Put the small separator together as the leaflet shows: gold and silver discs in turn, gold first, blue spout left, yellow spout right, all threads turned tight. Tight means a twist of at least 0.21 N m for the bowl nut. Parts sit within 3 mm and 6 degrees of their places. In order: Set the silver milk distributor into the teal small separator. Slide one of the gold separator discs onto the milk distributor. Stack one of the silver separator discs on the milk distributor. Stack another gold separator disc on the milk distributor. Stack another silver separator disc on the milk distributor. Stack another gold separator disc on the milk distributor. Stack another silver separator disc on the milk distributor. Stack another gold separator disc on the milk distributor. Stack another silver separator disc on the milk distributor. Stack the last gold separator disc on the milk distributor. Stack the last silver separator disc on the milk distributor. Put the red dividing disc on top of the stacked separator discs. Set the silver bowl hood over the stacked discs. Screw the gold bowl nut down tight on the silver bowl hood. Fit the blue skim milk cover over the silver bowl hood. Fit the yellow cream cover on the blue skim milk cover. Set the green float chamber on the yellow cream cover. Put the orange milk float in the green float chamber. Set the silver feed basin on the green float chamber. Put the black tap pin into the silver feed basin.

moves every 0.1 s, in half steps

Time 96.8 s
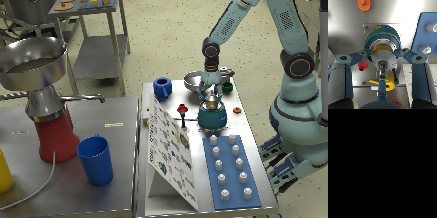C535 R536731593500600500453500412062t500461647i533520647m466519647e590601588

Ri503502500
hold
hold
R500488500
R500468500
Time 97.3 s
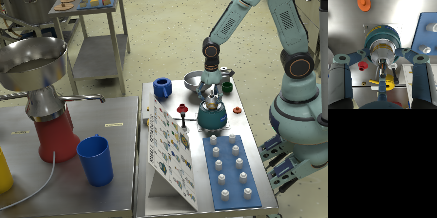C535 R536730593500600500453500412066t500459647i535521647m464520647e591600588

R498440500
R492414503500502500500
R482412513
R466428528500502500500
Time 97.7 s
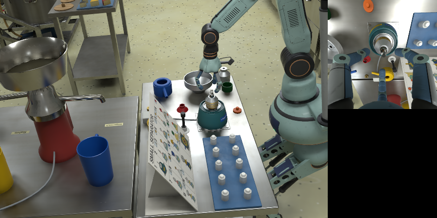C535 R534714594500600500452500412066t500459647i535521647m464520647e602597588

R448462541
R432504554500502500500
R424536559
R428554556500502500500
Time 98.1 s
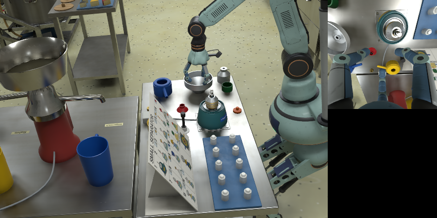C535 R521712605500600500451500413066t500459647i535521647m464520647e591600590

R432564554
R433570551502502502500
R441580546502502502500
R452588538
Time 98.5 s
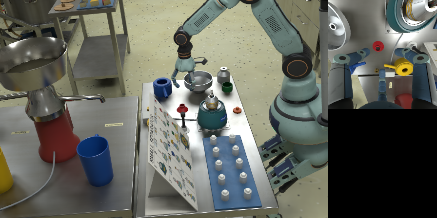C535 R507727616501600500450500413066t500459647i535521647m464520647e572611597

R464596528500502502500
R477598518500502502500
R487584510
R495558505
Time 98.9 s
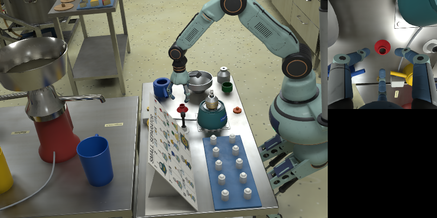C535 R501746620501600500449500414066t500459647i535521647m464520647e559622602

R500532502
R502512500
R502504500500502500500
hold
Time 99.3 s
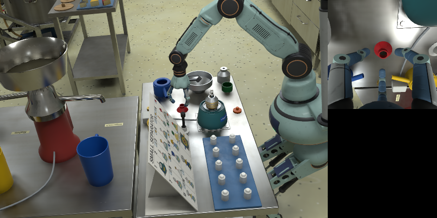C535 R501751620500600500449500414066t500459647i535521647m464520647e557624602

hold
hold
R500514498t500512500i490494500m510494500
R499530496
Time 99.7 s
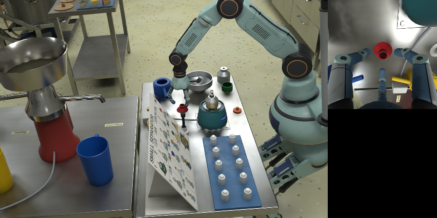C535 R501753620500600500448500414056t500465647i531518647m468518647e557625603

R499532496t500508500i494496500m507496500
R500526498t500504499i494496499m506497499
R500516500t500501500i498499500m503499500
Rt500503499i496497499m504498499
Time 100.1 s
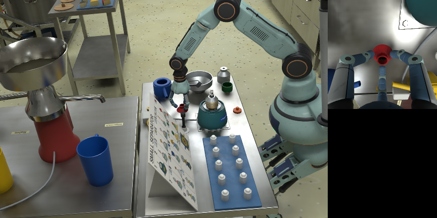C535 R501757620500600500448500414042t500471646i525514646m475515646e554628603

Rt500499500i500500501m500500501
Rt500500501m500500501
Rt500505500i496498500m504497500
Rt500511501i490494500m510494500
Rt500502499i496498499m503498499
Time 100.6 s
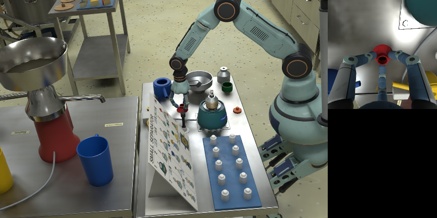C535 R501757620500600500448500414029t500478647i520511647m480511647e554628603

Rt500505498i491495497m509495497
Rt500502499i498499499m502499499
Rt500509498i492495497m508495497
Rt500512496i487493494m513493494
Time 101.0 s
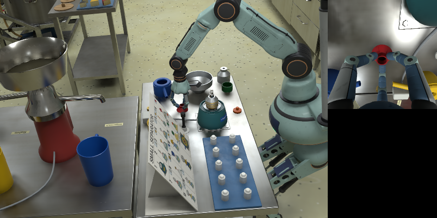C535 R501757620500600500448500414023t500480646i516510646m483510646e554628603

Rt500514495i484491492m516491492
R500496500
R500476500t500512495
R502452498
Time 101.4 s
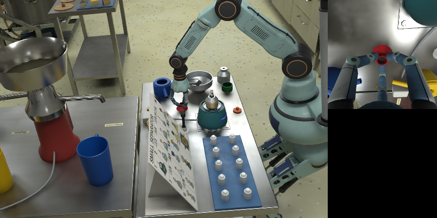C535 R501754620500600500448500414021t500481646i515510646m484509646e555627603

R505424495500498500500m516491492
R511402492
R522396484500498500500
R532400474
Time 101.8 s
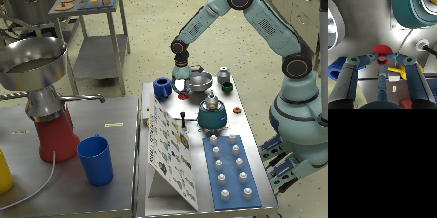C535 R504733617499600500449500414021t500481646i515510646m484509646e566616599

R543406467500498498500
R552414459500496498500
R561426452
R568434446500498498500
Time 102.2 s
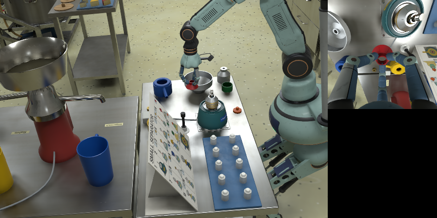C535 R516715608500600500451500413021t500481646i515510646m484509646e583604593

R572438444500498498500
R572446444500498498500
R568464446500498498500
R559488454
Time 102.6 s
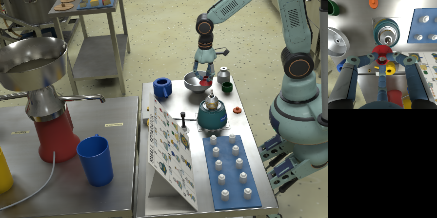C535 R532706596500600501452501412021t500481646i515510646m484509646e603597588

R540528469498498498500t500512494m516492491
R521562482
R509562492
R502544498500500500500
